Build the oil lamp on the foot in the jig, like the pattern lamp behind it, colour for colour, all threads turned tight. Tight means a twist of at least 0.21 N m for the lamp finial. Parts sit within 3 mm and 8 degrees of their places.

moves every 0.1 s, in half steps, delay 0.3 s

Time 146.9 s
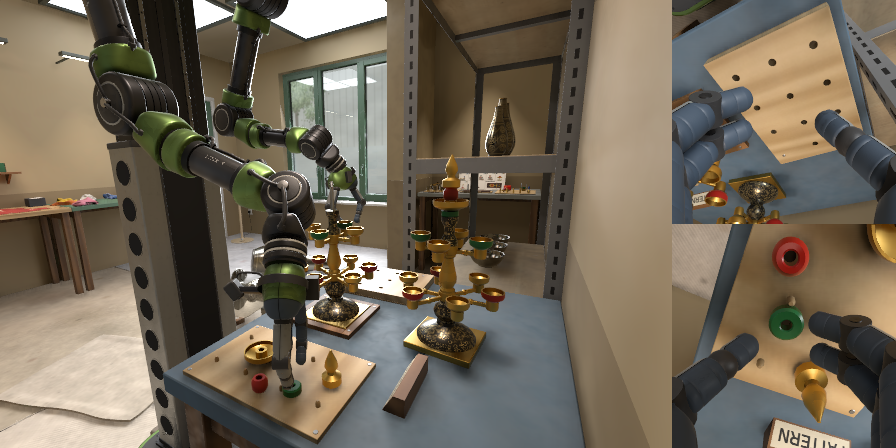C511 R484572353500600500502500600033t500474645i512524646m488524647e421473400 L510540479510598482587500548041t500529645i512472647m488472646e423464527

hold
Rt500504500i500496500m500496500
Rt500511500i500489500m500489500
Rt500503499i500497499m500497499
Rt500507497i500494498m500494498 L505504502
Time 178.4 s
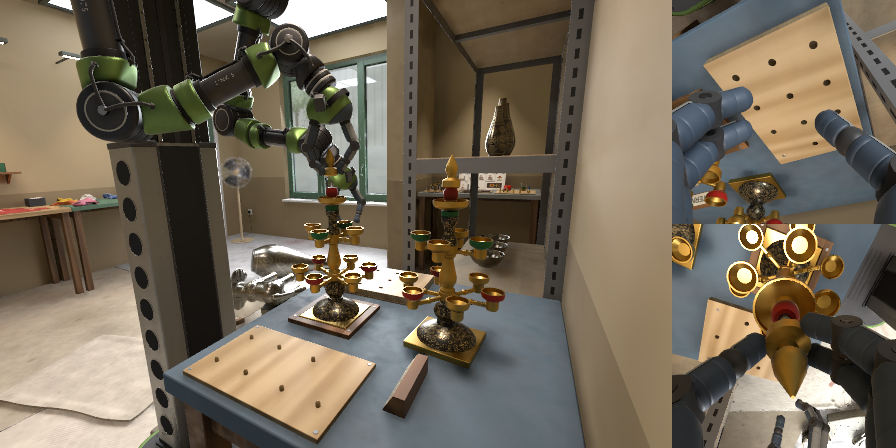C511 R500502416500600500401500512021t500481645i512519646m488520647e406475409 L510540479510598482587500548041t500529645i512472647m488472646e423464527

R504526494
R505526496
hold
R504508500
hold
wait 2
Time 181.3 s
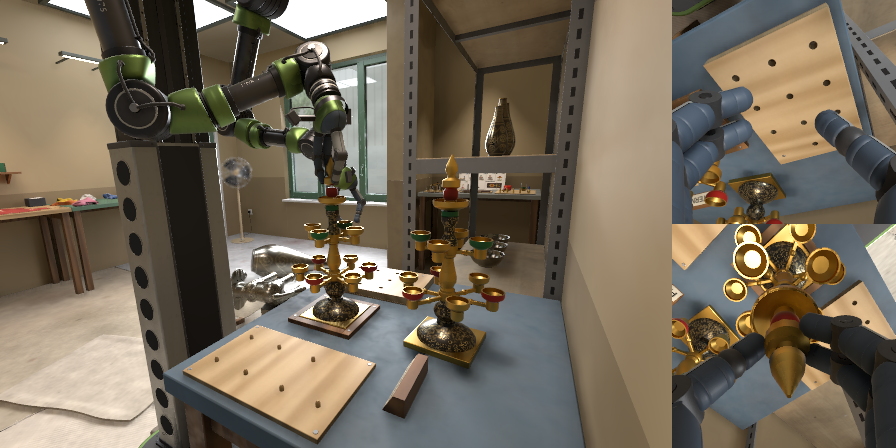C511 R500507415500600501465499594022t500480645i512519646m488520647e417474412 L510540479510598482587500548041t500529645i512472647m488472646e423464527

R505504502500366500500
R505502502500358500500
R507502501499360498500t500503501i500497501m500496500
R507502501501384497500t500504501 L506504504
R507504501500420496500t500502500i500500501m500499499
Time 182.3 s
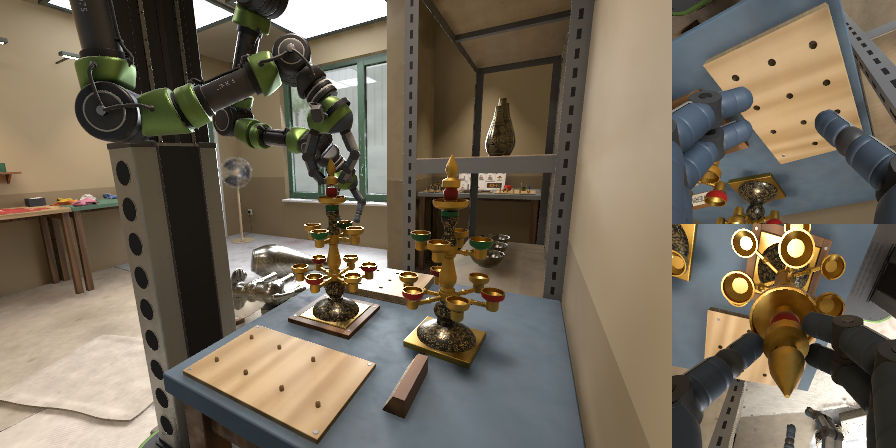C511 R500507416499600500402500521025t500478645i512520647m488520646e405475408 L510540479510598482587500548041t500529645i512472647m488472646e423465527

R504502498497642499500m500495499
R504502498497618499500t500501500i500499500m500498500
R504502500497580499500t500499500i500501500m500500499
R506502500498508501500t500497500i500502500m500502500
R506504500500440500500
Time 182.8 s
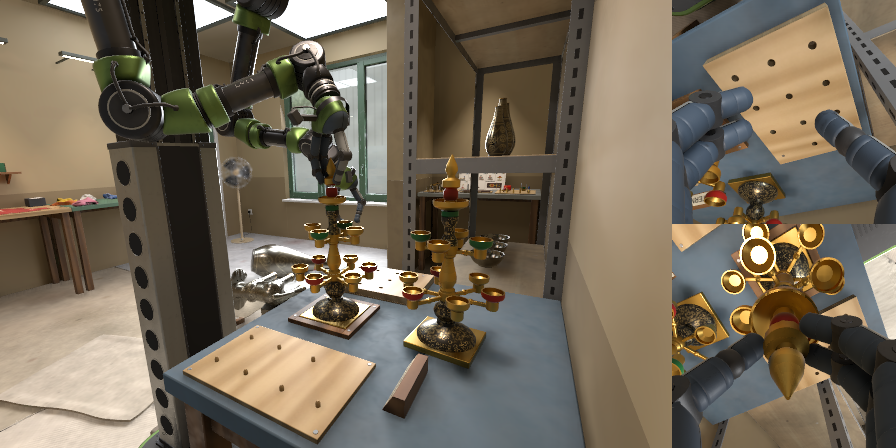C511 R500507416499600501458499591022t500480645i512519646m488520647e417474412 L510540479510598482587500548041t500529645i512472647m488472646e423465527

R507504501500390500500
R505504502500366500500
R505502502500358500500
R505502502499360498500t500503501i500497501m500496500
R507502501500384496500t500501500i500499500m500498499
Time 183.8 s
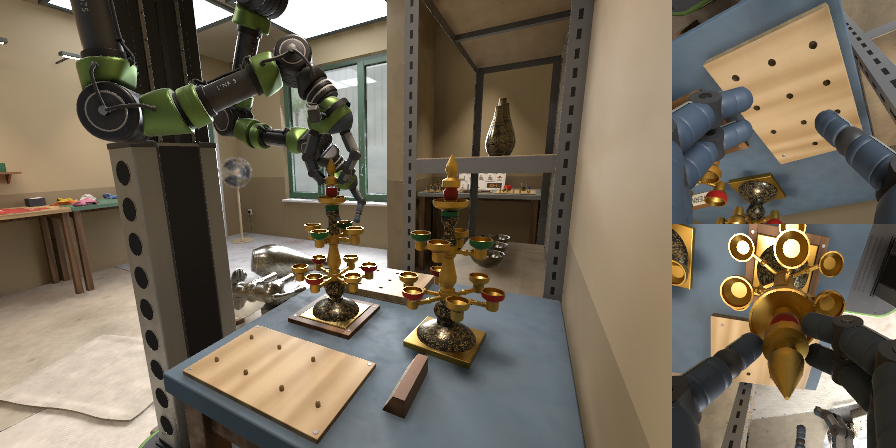C511 R500507416499600500403499523024t500478645i512519646m488520646e406475409 L510540479510598482587500548041t500529645i512472647m488472646e423465527

R504502498497642499500
R504502498497640499500t500506498i500496499m500494498
R504502498497618499500t500502500i500499500m500498500
R504502500497582499500t500499500i500501500m500501500
R506502500498510501500t500498500i500502500m500501500
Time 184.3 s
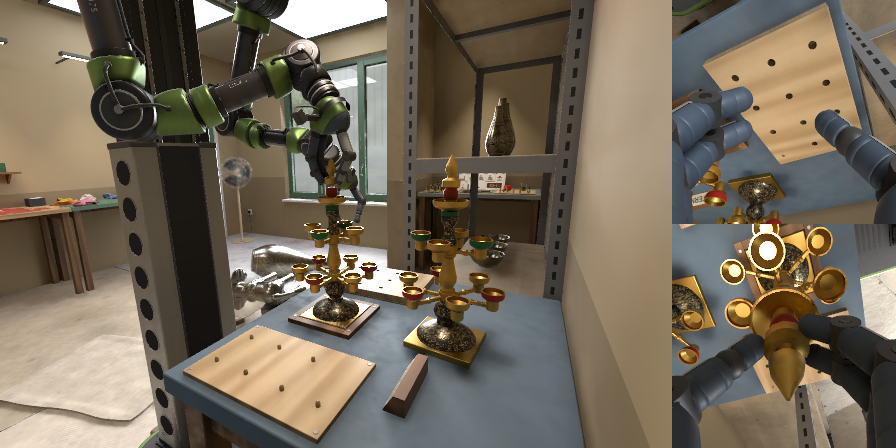C511 R500507416499600501434499575022t500480644i512518645m488520646e412474410 L510540479510598482587500548041t500529645i512472647m488472646e423465527

R507504501500440500500
R507504501500390500500
R505504502500366500500i500499499
R505502502500358500500
R505502502499360498500t500501501i500498501m500501500
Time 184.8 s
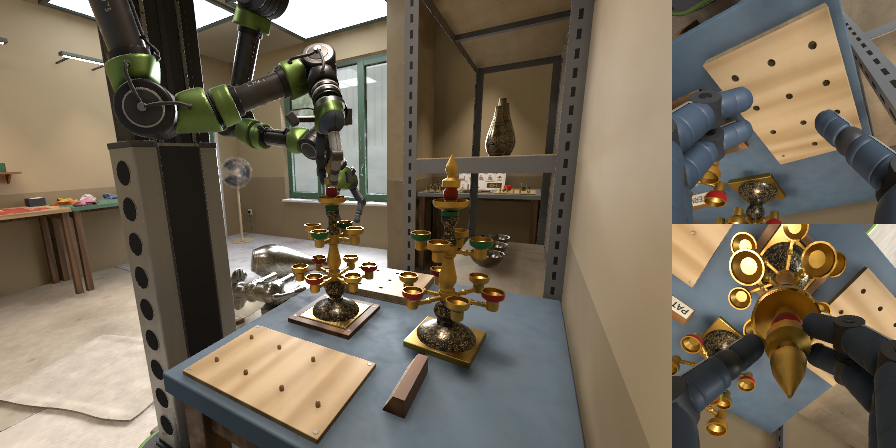C511 R500507415499600500468500595026t500478644i512521646m488522646e418474412 L510540479510598482587500548041t500529645i512472647m488472646e423465527

R507502501500384496500t500502501
R507502501500420496500t500501500i500501501m500498500
R504504500501492497500t500505498i500497499m500494499
R503504501500560500500t500509496i500494497m500491497
R503504501500610500500t500510496i500493497m500491497
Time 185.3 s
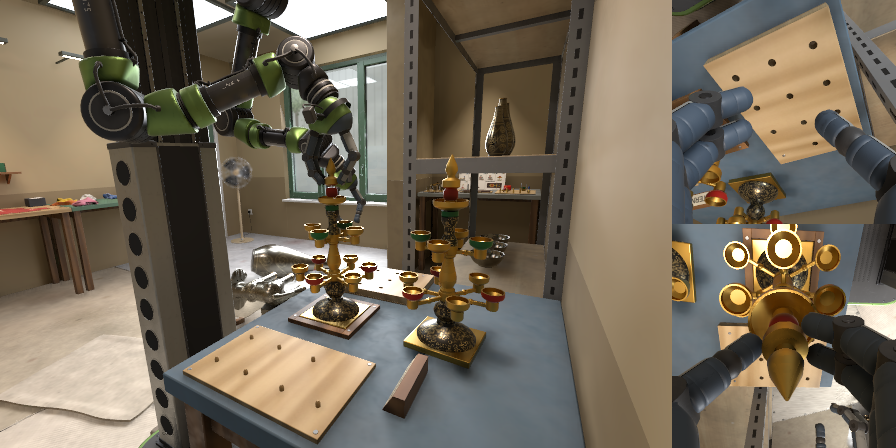C511 R500507416498600500406499533026t500478645i512520646m488522646e407475409 L510540479510598482588500548041t500529645i512472647m488472646e423465527

R504504500497634499500t500511497i500493498m500491498
R504502498497642499500t500511497
R504502498497642499500t500508498i500495499m500494499
R504502498497620499500t500502499i500498499m500498499
R504502500497582499500t500499500i500500499m500500499
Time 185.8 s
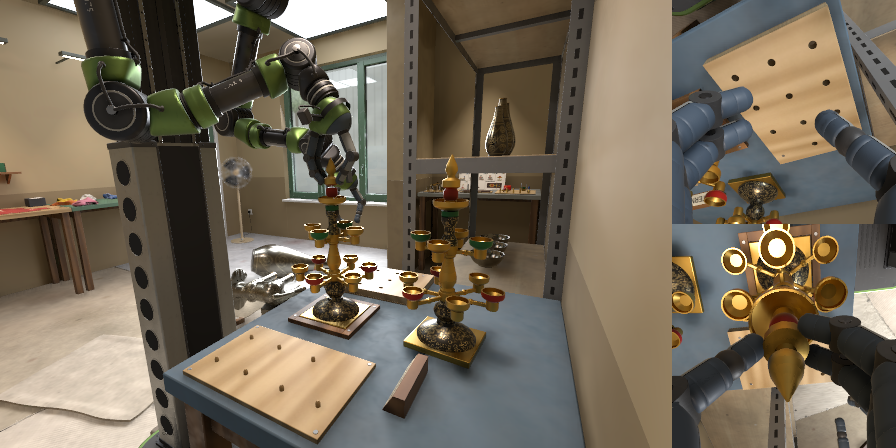C511 R500507416499600501427499568021t500480644i512517645m488519646e412474410 L510540479510598482587500548041t500529645i512472647m488472646e423464527

R506502500498510501500t500498500i500501500m500501500
R506502500498440501500
R506504500500390500500
R505504502500366500500i500499499m500499499
R505502502500358500500m500499499
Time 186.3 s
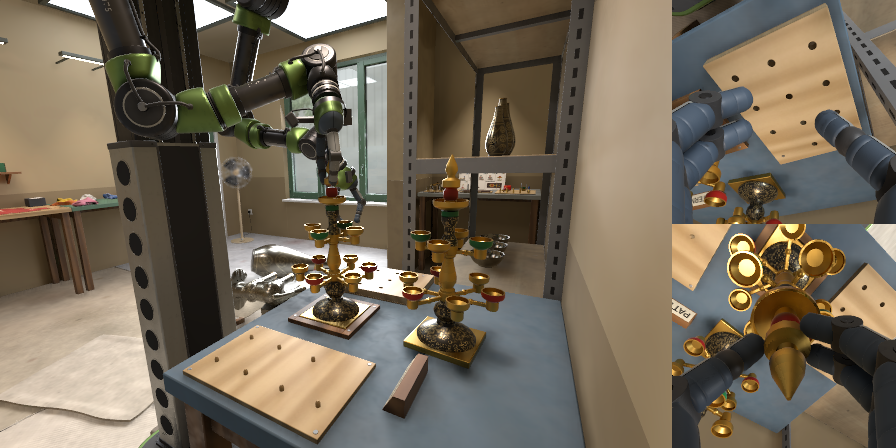C511 R500507416500600500477500597024t500479644i512519646m488521646e419473412 L510540479510598482587500548041t500529645i512472647m488472646e423465527

R505502502499360498500t500501501i500498500m500497500
R507502501500384496500t500502500m500498500
R507504501500420496500t500507498i500496499m500495499
R504504500499492498500t500511496i500493498m500492498
R504504500500560500500i500492498
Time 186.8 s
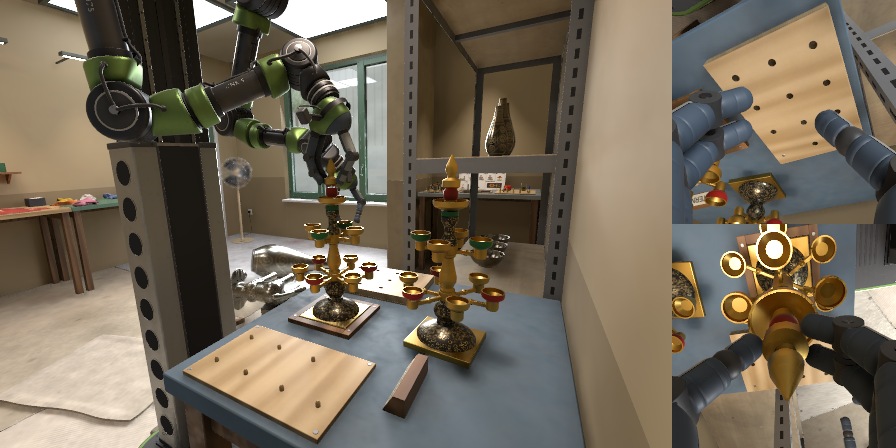C511 R500507416498600500412498548025t500478645i512519645m488521646e408475409 L510540479510598482588500548041t500529645i512472647m488472646e423465527

R504504498500610500500t500510497i500492498m500491498
R504504498499634498500m500491497
R504502498497644499500
R504502498497642499500t500508498i500494499m500493498
R504502498497618499500t500503499i500498499m500498499
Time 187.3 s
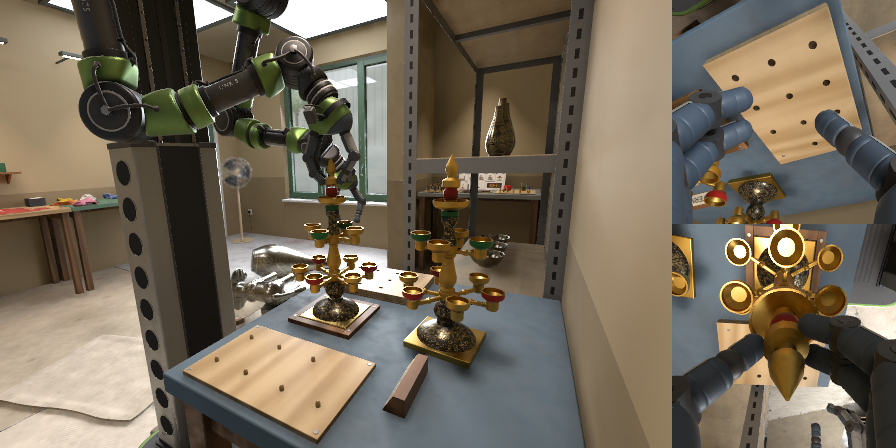C511 R500507416499600501415499553021t500480644i512517645m488519646e409475410 L510540479510598482587500548041t500529645i512472647m488472646e423465527

R506502500497580499500t500499500i500501500m500501500
R506504500498508501500t500497500i500502500m500502500
R506504500498440501500
R505504502500390500500
R505504502500366500500t500501500
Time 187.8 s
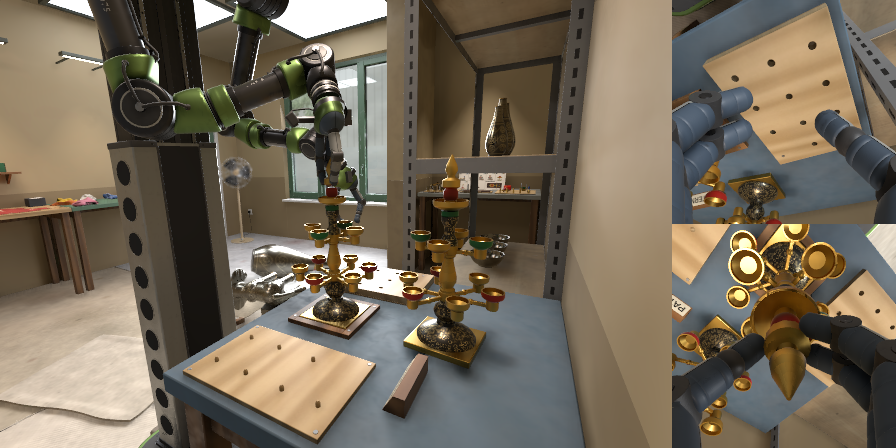C511 R500507415500600500476500597023t500480644i512519646m488521646e419473412 L510540479510598482587500548041t500529645i512472647m488472646e423465527

R505502502500358500500t500501500i500499499
R505502502499360498500t500502501i500498500m500497500
R507502501500384496500t500499501i500501500m500500501
R507502501500412496500t500503499i500498500m500497499
R507502501501448497500t500508497i500494499m500494498
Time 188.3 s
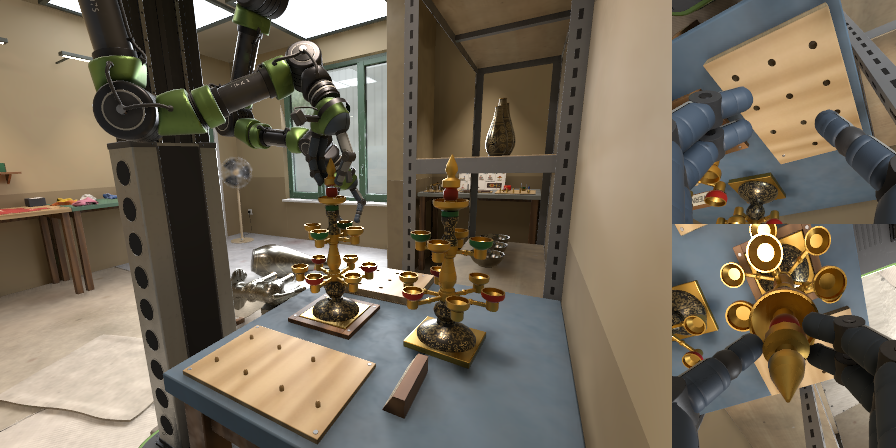C511 R500508415498600500423498564026t500478644i512520646m488522646e410475410 L510540479510598482588500548041t500529645i512472647m488472646e423465527

Rt500511496i500492498m500491497
hold
R504504500500496500500t500510497i500492498m500491498
hold
hold
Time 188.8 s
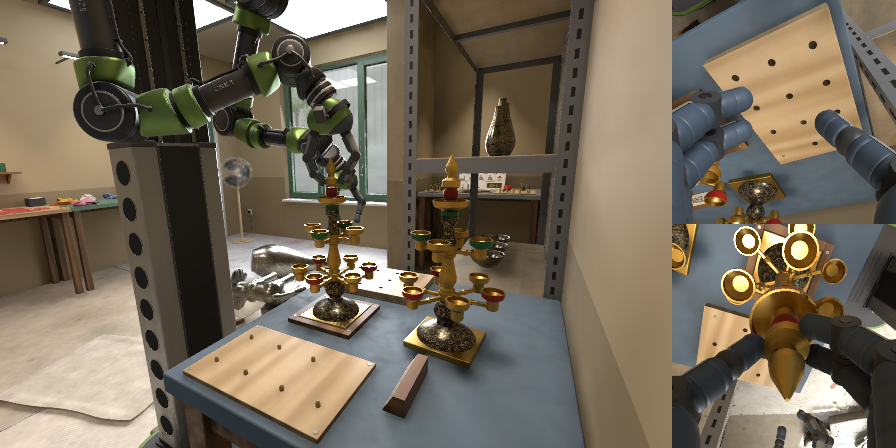C511 R500507416499600500401500512022t500480644i512518646m488520646e405475408 L510540479510598482587500548041t500529645i512472647m488472646e423465527

hold
R503504501500544500500
R503504501500590500500
R504504500500624500500
R504504500499640498500
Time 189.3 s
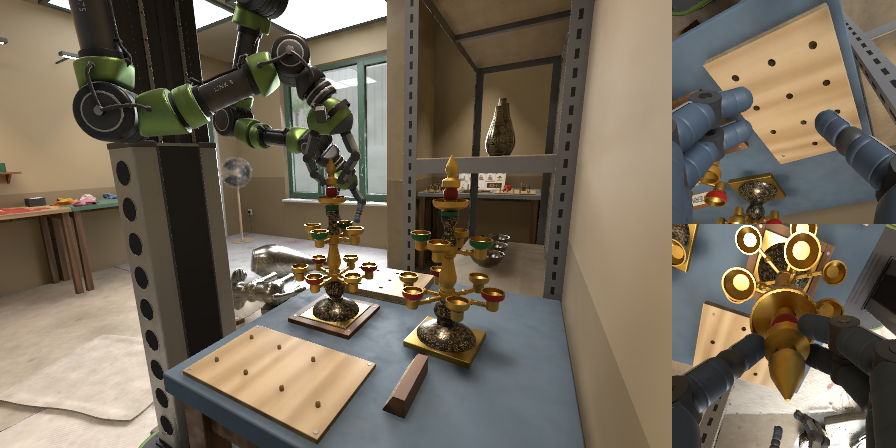C511 R500507416500600500401500510021t500480644i512517646m488519646e405475408 L510540479510598482587500548041t500529645i512472647m488472646e423465527

R504504500497644499500
R504504500497642499500t500508498i500494498m500493498
R504502498497620499500t500503499i500498499m500498499
R506502500497582499500t500499500i500501500m500501500
R506504500498510501500t500498500i500502500m500502500
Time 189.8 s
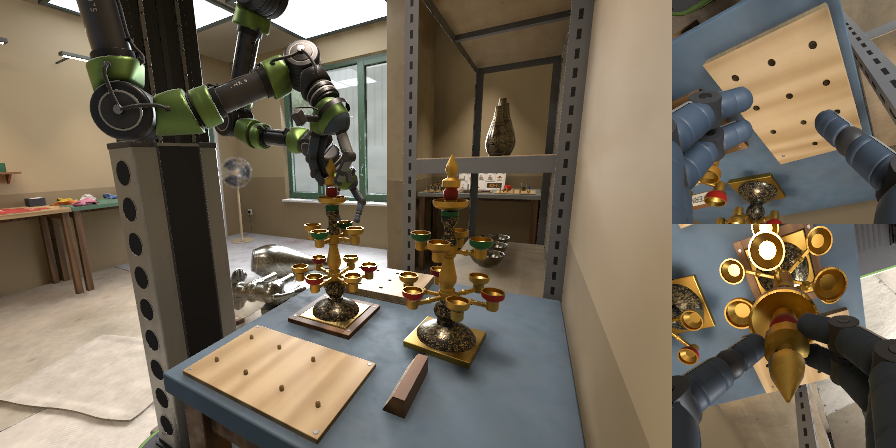C511 R500507416499600501434499575021t500480644i512517646m488519646e412474410 L510540479510598482587500548041t500529645i512472647m488472646e423465527

R506504500499440503500t500497500
R506504500499390503500i500501500m500501500
R504504500500366500500t500499500
R505504502499358498500t500501500
R505502502499360498500t500502501i500501500m500496500
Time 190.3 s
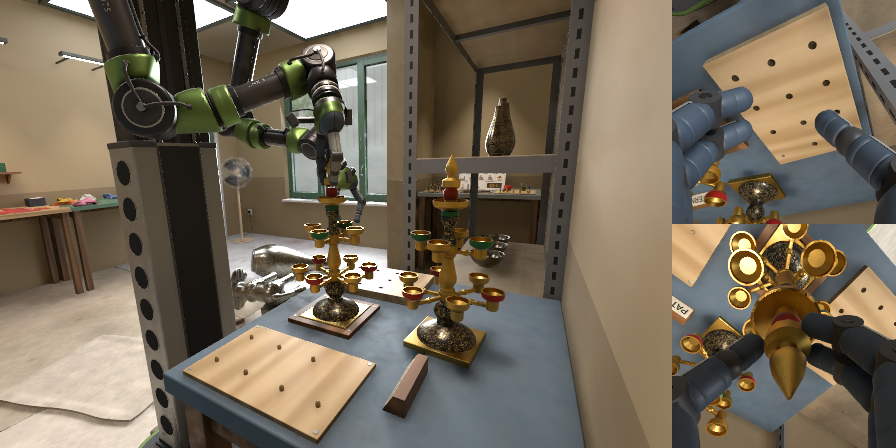C511 R500507415500600500469500595026t500478644i512520646m488522647e418474412 L510540479510598482587500548041t500529645i512472647m488472646e423465527

R505502502501384497500t500503501
R507502501501420497500t500498501i500500501m500499500
R507504501501492497500t500503499i500497499m500498499
R504504500499560498500t500507497i500493498m500495498
R502504499500610500500t500512496i500490497m500491497
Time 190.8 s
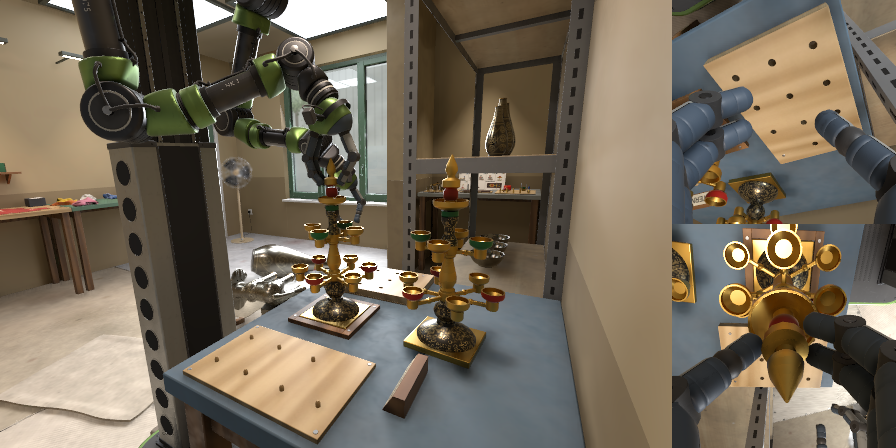C511 R500507416498600500406499533026t500478645i512521646m488520647e406475409 L510540479510598482587500548041t500529645i512472647m488472646e423465527

R504504498497634499500t500510496
R504502498497642499500t500510497
R504502498497642499500t500506498i500496499m500495498
R504502498497618499500t500502500i500499500m500498500
R504502498497582499500t500499500i500501500m500501500
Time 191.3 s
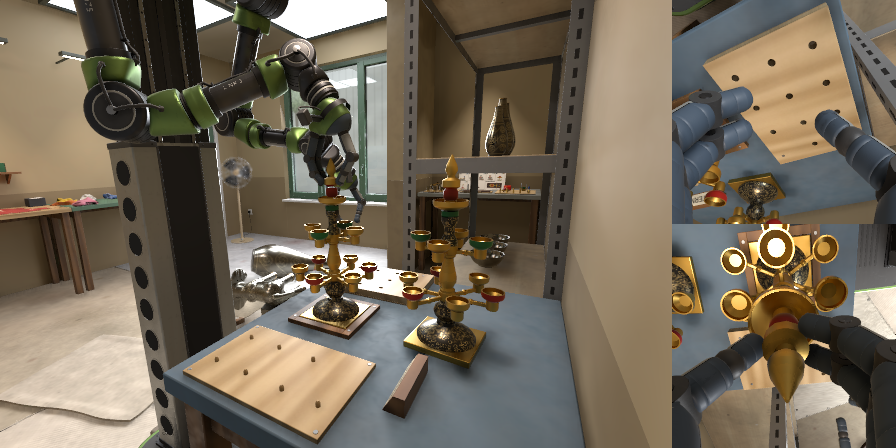C511 R500508416499600501421499561022t500480644i512518646m488519646e409475410 L510540479510598482587500548041t500529645i512472647m488472646e423465527

R506502500498508501500t500497500i500502500m500502500
R506504500500440500500
R507504501500390500500
R505504502500366500500t500500501
R505502502500358500500t500501500
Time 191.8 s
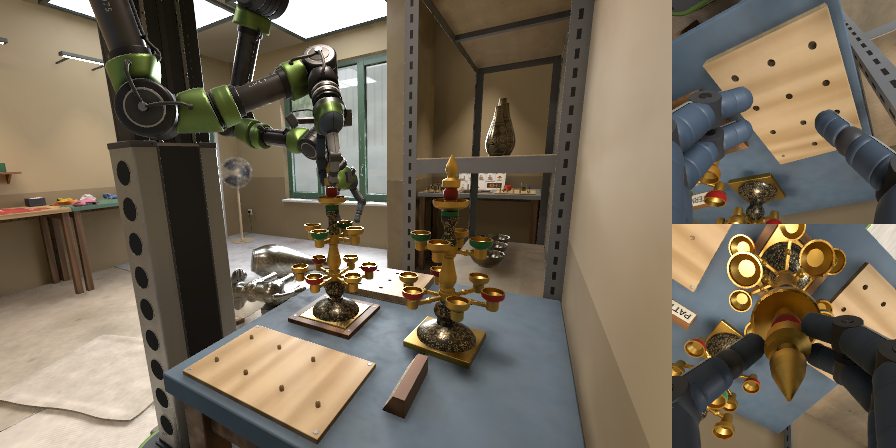C511 R500507415500600500474500597026t500478644i512520646m488522647e418474412 L510540479510598482587500548041t500529645i512472647m488472646e423465527

R505502502499360498500t500502501i500498500m500496500
R507502501500384496500t500501500i500499500m500499500
R507502501500420496500t500504499i500497499m500497499
R507502501499492498500t500509497i500494498m500494498
R504504500500560500500t500507497m500494498
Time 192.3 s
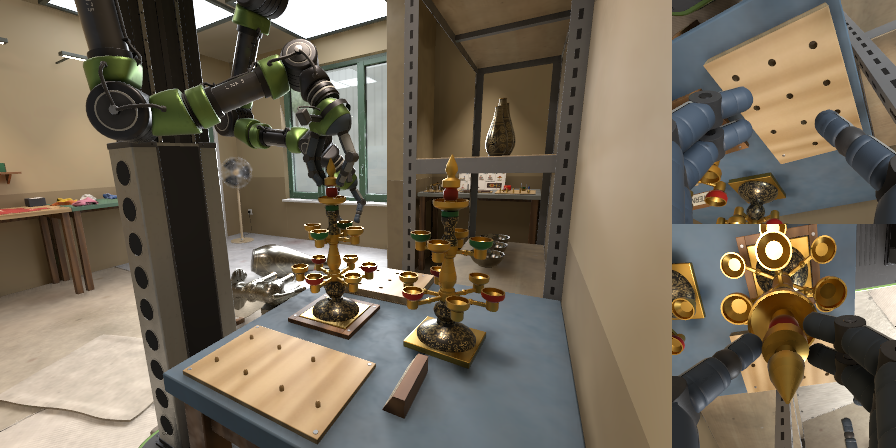C511 R500508416498600500412498548027t500477645i512521646m488522646e408475409 L510540479510598482588500548041t500529645i512472647m488472646e423464527

R504504498500610500500t500507498m500493498
R502504499499634498500
R504502498497642499500t500508498i500495499m500493498
R504502498497642499500t500505499i500497500m500495499
R504502500497618499500t500502500i500499500m500498500
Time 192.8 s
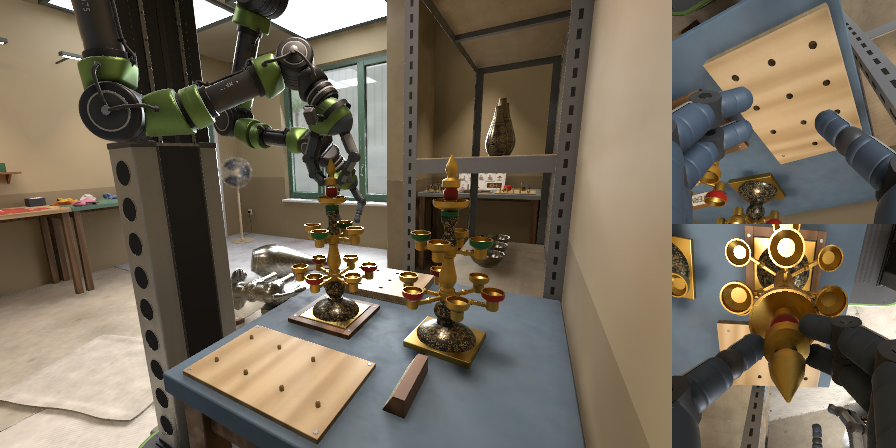C511 R500508416499600500411499545022t500480644i512518645m488520646e407475409 L510540479510598482587500548041t500529645i512472647m488472646e423465527

R504502500497582499500t500499500i500501500m500501500
R506504500498508501500t500498500i500502500m500501500
R506504500500440500500
R507504501500390500500
R505504502500366500500i500499499
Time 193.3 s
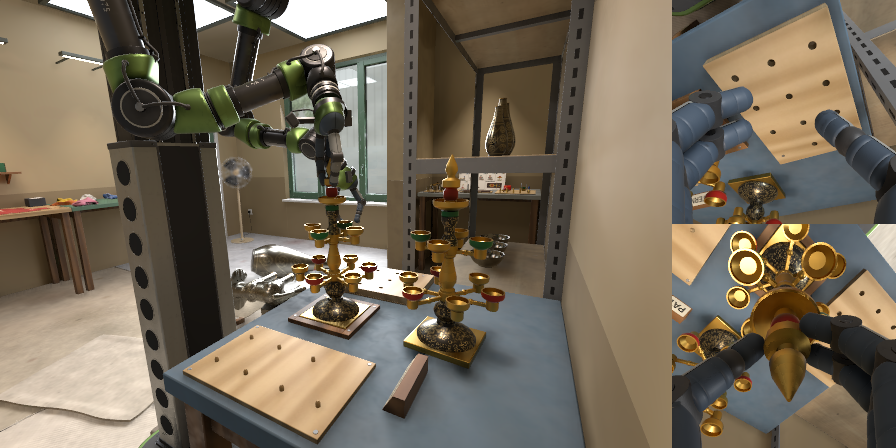C511 R500508415500600500479500598024t500479645i512519646m488521646e419473412 L510540479510598482587500548041t500529645i512472647m488472646e423465527

R505502502500358500500m500500499
R505502502499360498500t500502501i500498501m500497500
R507502501500384496500t500502500i500500501m500498500
R507502501500420496500t500507498i500496499m500495499
R505502502499492498500t500511495i500493497m500492497
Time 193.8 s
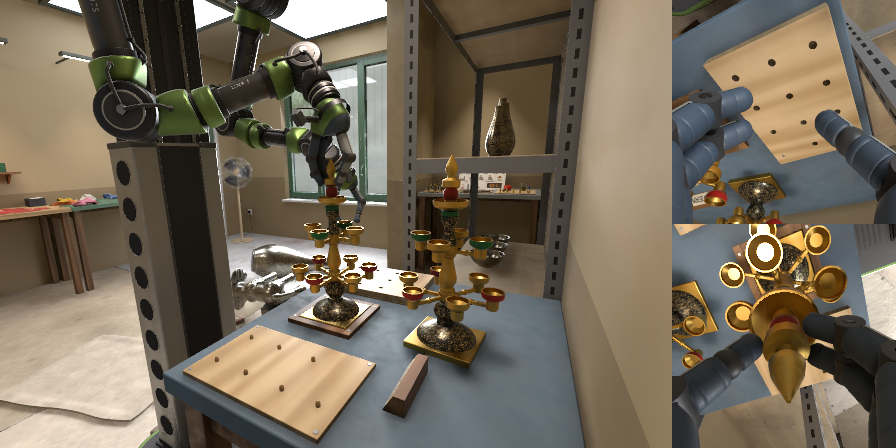C511 R500508416498600500424498565026t500478645i512520645m488522646e410475410 L510540479510598482588500548041t500529645i512472647m488472646e423464527

R503504501500560500500t500509497i500494498
R502504499500610500500t500507498m500493498
R504502498499634498500
R504502498497644499500t500509497i500495499m500492498
R504502498497642499500t500505499i500498500m500495499
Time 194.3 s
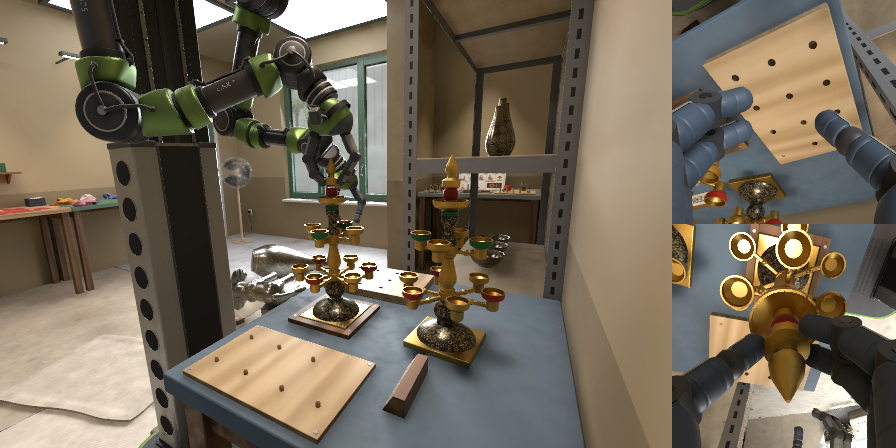C511 R500508416499600500407499538021t500480644i512518645m488519646e407475409 L510540479510598482587500548041t500529645i512472647m488472646e423465527

R504502500497618499500t500502500i500499500m500498500
R506502500497580499500t500499500i500501500m500501500
R506502500498508501500t500498500i500502500m500502500
R506504500498440501500i500501499m500501499
R507504501500390500500
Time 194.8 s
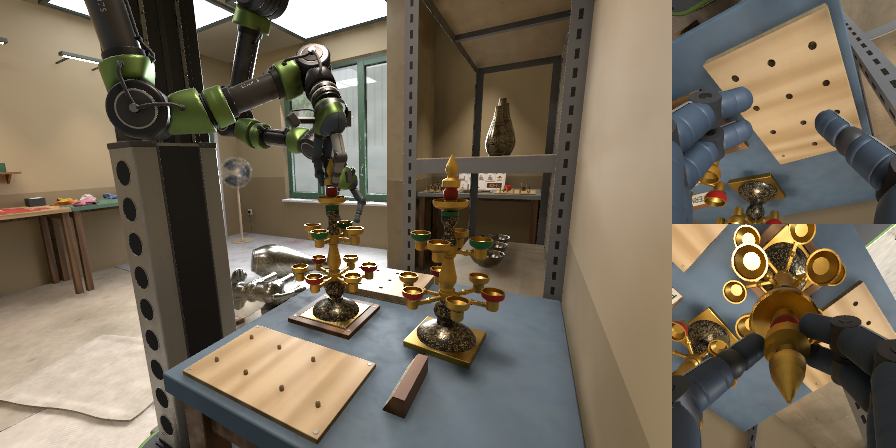C511 R500508416500600501466499594022t500480645i512518646m488520646e417474412 L510540479510598482587500548041t500529645i512472647m488472646e423464527

R505504502500366500500
R505502502500358500500
R505502502499360498500t500502501i500499501m500498501
R507502501500384496500t500498501i500498502m500497501
R507502501500420496500
